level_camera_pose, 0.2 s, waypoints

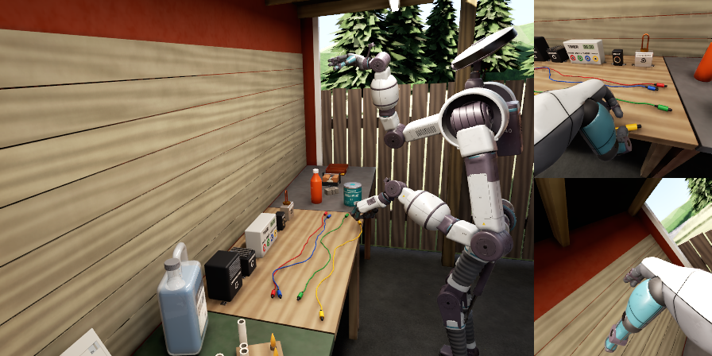R 365 -10 2071, -98 20 3, -2 -25 97, 119, tips 21 -14 152, 30 130 154, 6 130 155. L 436 751 1711, -6 88 47, 99 0 12, 10, tips 24 -36 133, 26 -80 135, 8 -54 93. Base. Camera 1599, -2 28 96, 100 7 0
R591497768402520503498475597119t500500500i500500500m500500500 L609688678494588547599500512010t500500500i500500500m500500500 B500500500

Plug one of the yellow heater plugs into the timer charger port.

L610690678494589545599500513010t500500499
